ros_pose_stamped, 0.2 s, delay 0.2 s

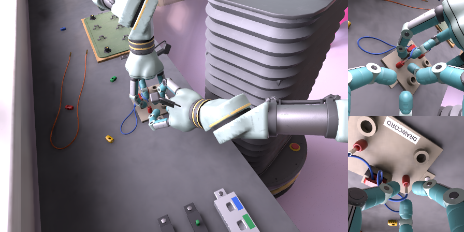R 470 -114 57, 12 3 -99, 39 92 7, 19, tips 0 -17 147, 16 9 147, -15 9 146. L 483 -46 85, -5 -88 -47, -37 -42 83, 27, tips 0 22 132, 18 -11 132, -18 -11 132. Base. Camera 753 303 527, -44 -50 -74, -68 73 -8
right_pose: {position: {x: 0.4705, y: -0.1141, z: 0.0565}, orientation: {x: 0.199, y: 0.978, z: 0.026, w: 0.058}}
right_gripper: {position: 0.0195}
right_thumb: {thumb_x: 0.0000, thumb_y: -0.0175, thumb_z: 0.1465}
right_index: {index_x: 0.0155, index_y: 0.0088, index_z: 0.1465}
right_middle: {middle_x: -0.0155, middle_y: 0.0090, middle_z: 0.1463}
left_pose: {position: {x: 0.4831, y: -0.0455, z: 0.0850}, orientation: {x: 0.839, y: -0.174, z: 0.075, w: 0.510}}
left_gripper: {position: 0.0274}
left_thumb: {thumb_x: 0.0000, thumb_y: 0.0224, thumb_z: 0.1324}
left_index: {index_x: 0.0184, index_y: -0.0109, index_z: 0.1324}
left_middle: {middle_x: -0.0184, middle_y: -0.0109, middle_z: 0.1325}
base: {forward: 0.0000, left: 0.0000, turn_left: 0.000}

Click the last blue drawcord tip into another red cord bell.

right_pose: {position: {x: 0.4669, y: -0.1095, z: 0.0814}, orientation: {x: 0.199, y: 0.978, z: 0.027, w: 0.058}}
right_gripper: {position: 0.0204}
right_thumb: {thumb_x: 0.0000, thumb_y: -0.0178, thumb_z: 0.1465}
right_index: {index_x: 0.0160, index_y: 0.0093, index_z: 0.1465}
right_middle: {middle_x: -0.0160, middle_y: 0.0094, middle_z: 0.1463}
left_pose: {position: {x: 0.4915, y: -0.0255, z: 0.1119}, orientation: {x: 0.839, y: -0.174, z: 0.075, w: 0.510}}
left_gripper: {position: 0.0298}
left_thumb: {thumb_x: 0.0000, thumb_y: 0.0231, thumb_z: 0.1324}
left_index: {index_x: 0.0195, index_y: -0.0119, index_z: 0.1324}
left_middle: {middle_x: -0.0195, middle_y: -0.0119, middle_z: 0.1325}
base: {forward: 0.0001, left: 0.0002, turn_left: 0.000}
